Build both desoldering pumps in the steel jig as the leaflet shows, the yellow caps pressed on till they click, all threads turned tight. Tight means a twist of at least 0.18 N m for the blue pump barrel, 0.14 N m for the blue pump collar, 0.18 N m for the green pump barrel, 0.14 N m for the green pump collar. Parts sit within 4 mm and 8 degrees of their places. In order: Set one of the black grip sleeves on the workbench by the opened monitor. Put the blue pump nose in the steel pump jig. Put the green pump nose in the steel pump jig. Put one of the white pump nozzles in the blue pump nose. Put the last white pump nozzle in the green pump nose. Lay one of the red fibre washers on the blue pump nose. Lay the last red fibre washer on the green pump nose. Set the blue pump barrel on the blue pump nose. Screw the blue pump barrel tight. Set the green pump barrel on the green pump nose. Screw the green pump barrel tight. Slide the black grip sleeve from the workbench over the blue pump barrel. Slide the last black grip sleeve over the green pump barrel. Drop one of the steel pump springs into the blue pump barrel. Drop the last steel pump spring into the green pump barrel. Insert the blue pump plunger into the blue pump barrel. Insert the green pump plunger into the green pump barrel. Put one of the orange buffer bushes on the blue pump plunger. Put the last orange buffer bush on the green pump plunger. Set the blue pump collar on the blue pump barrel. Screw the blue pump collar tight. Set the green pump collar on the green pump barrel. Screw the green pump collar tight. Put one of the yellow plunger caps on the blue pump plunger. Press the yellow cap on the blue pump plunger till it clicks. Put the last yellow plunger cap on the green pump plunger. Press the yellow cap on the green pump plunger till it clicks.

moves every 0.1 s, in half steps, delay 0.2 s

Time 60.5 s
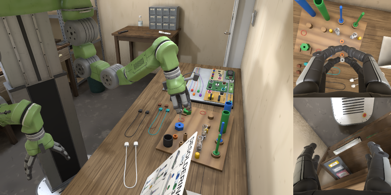C531 R396658388500600500578500562126t518426647i518574647m482574647r482426647e333615427 L536613425534594493483499402000t518509645i518494644m482488646r482513646e459596461

L505498612503476501500t500497498i500504498m500510496r500490496
L505498612501476502500t500492496i500511495m500516493r500484493
L505496612503476501500m500516493r500484493
L505496612503476501500t500497499i500504498m500512495r500488495
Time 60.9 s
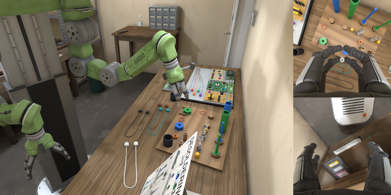C531 R396658388500600500578500562126t518426647i518574647m482574647r482426647e333615427 L537613446534594499498499400000t518508644i518495643m482489646r482513646e456597470

L505496612502476499500t500503502i500496502m500504499r500496499
L504496610502476499500t500504502i500495502
L504496610500476500500t500502501i500497502r500496499
L504496610501476502500t500497498i500504498m500510496r500490496
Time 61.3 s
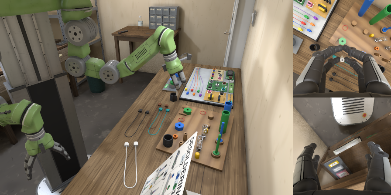C531 R396658388500600500578500562126t518426647i518574647m482574647r482426647e333615427 L538612470534594505516500401001t518510645i518493644m482488646r482513646e454597477

L504496610503476501500t500492496i500511495m500516493r500484493
L504496610502476499500
L504496610502476499500t500498499i500504498m500512495r500488495
L504496610502476499500t500503502i500496502m500504499r500496499
